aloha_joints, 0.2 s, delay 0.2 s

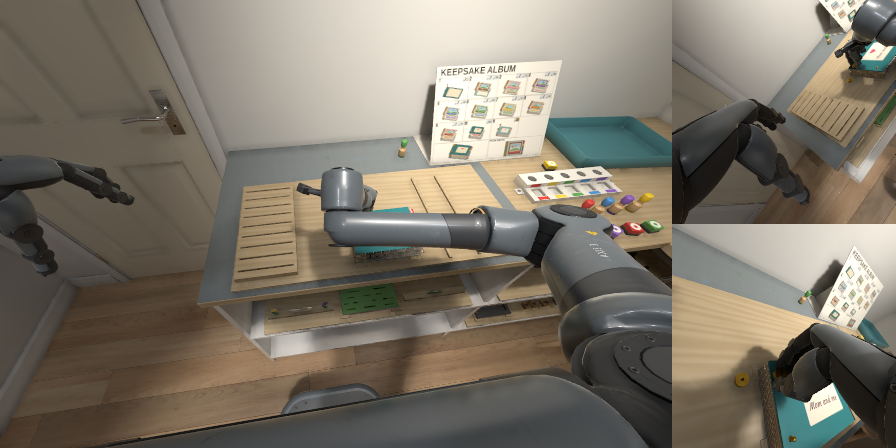R joints 50 47 -69 119 28 -104 113, 531 -114 73, 1 0 -100, 80 -60 1, 12, tips 15 32 123, 25 62 125, 6 58 124, -14 43 56. L joints 67 146 -64 136 -48 46 164, 372 294 307, 0 1 -100, -94 34 0, 96, tips 17 13 122, 29 -106 123, 6 -107 125, -18 -107 121. Torso joints 675. Base. Head -8 52. Camera 124 -10 573, 61 -9 -79, -14 -99 0
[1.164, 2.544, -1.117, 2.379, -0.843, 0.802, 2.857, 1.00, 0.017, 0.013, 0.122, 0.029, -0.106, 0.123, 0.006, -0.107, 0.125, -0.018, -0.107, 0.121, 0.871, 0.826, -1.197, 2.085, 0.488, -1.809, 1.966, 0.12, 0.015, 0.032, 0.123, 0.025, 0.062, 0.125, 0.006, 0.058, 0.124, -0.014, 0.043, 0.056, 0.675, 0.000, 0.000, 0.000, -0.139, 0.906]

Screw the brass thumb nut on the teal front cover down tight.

[1.163, 2.541, -1.117, 2.377, -0.843, 0.802, 2.858, 1.00, 0.017, 0.013, 0.122, 0.029, -0.106, 0.123, 0.006, -0.107, 0.125, -0.018, -0.107, 0.121, 0.875, 0.820, -1.200, 2.076, 0.488, -1.814, 1.966, 0.17, 0.014, 0.028, 0.123, 0.025, 0.064, 0.125, 0.006, 0.061, 0.124, -0.013, 0.043, 0.056, 0.675, 0.000, 0.000, 0.000, -0.139, 0.906]
